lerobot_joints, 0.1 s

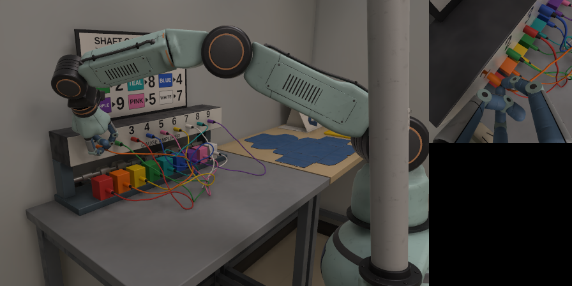R joints -34 50 48 -41 75 -140, 635 258 1031, 37 -44 -82, -93 -17 -33, 15, tips 0 28 101, 9 5 143, -7 4 142. Torso joints 272. Base. Camera -174 737 1295, 62 -74 -27, -77 -64 1
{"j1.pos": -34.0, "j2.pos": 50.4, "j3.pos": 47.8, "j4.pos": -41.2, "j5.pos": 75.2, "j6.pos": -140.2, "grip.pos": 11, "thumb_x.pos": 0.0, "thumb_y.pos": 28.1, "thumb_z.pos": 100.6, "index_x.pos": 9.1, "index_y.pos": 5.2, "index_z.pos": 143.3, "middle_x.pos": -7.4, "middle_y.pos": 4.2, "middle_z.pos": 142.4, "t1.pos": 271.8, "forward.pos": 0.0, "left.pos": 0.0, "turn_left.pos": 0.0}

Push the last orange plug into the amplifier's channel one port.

{"j1.pos": -34.2, "j2.pos": 49.4, "j3.pos": 49.9, "j4.pos": -41.5, "j5.pos": 74.3, "j6.pos": -139.3, "grip.pos": 0, "thumb_x.pos": 0.0, "thumb_y.pos": 28.2, "thumb_z.pos": 100.5, "index_x.pos": -4.1, "index_y.pos": 0.0, "index_z.pos": 135.8, "middle_x.pos": 5.2, "middle_y.pos": -1.4, "middle_z.pos": 134.6, "t1.pos": 271.8, "forward.pos": -0.1, "left.pos": 0.0, "turn_left.pos": 0.0}
